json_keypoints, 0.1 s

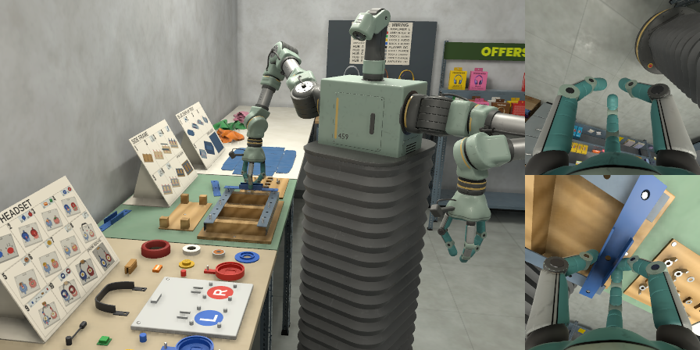R -29 -513 74, 13 5 -99, -86 -48 -14, 21, tips 0 -30 147, 9 10 142, -4 10 143. L 314 410 188, 0 0 -100, 0 -100 0, 21, tips 0 19 146, 16 -9 147, -16 -9 147. Base. Camera 1463 742 702, -75 -60 -29, -63 78 1
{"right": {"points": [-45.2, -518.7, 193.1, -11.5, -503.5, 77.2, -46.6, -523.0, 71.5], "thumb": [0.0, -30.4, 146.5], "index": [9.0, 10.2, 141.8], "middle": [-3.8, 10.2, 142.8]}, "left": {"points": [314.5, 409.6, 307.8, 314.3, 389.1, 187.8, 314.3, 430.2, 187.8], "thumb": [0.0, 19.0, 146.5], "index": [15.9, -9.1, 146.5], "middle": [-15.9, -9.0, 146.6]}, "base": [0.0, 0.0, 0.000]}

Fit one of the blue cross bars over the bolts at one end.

{"right": {"points": [-45.4, -518.8, 190.3, -18.1, -506.9, 73.4, -40.4, -519.4, 69.8], "thumb": [0.0, -9.9, 138.5], "index": [0.8, 0.2, 135.4], "middle": [5.8, -5.2, 132.8]}, "left": {"points": [314.6, 409.7, 307.8, 314.3, 389.2, 187.8, 314.3, 430.4, 187.8], "thumb": [0.0, 19.4, 147.2], "index": [16.3, -9.2, 146.7], "middle": [-16.3, -9.1, 146.7]}}
